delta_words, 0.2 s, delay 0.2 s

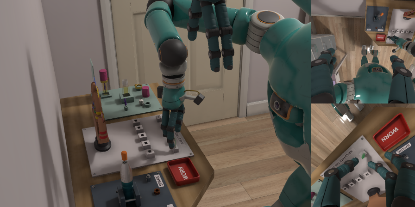R 22 629 963, 0 100 1, -39 1 -92, 40, tips 0 -19 145, 12 58 147, -12 18 147. L 76 276 697, 0 100 0, -25 0 97, 126, tips 0 75 145, 12 -74 147, -12 -74 147. Base. Camera 1484, -3 49 87, 100 5 0

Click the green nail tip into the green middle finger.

R right 5 down 21 near 1 tipaway 0 open 1t500500500i500500500m500500500 L right 0
